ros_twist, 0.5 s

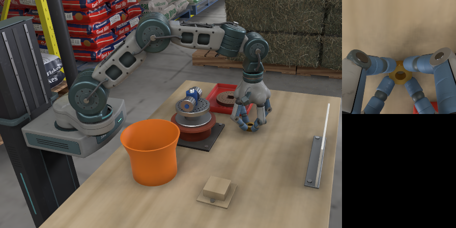R 656 125 19, 0 0 -100, -69 72 0, 26, tips 0 -19 155, 22 0 154, 0 26 155, -22 0 154. Base. Camera 826 -833 605, -37 79 -48, 92 38 -8

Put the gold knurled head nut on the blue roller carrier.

twist: {linear: {x: -0.003, y: -0.001, z: 0.120}, angular: {x: 0.00, y: 0.00, z: 0.70}}
gripper: {position: 0.011}
thumb: {thumb_x: 0.000, thumb_y: 0.000, thumb_z: 0.000}
index: {index_x: 0.002, index_y: 0.000, index_z: 0.003}
middle: {middle_x: 0.000, middle_y: 0.000, middle_z: 0.000}
ring: {ring_x: -0.002, ring_y: 0.000, ring_z: 0.001}
cmd_vel: {linear: {x: 0.000, y: 0.000}, angular: {z: 0.000}}
